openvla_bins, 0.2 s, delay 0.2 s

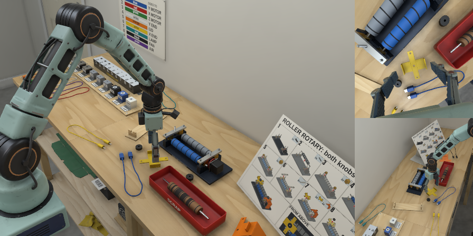R -91 119 1307, -2 83 56, 18 55 -81, 104. Base. Camera 888, 2 -83 -56

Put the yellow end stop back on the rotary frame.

128 137 134 128 128 128 193 128 128 128
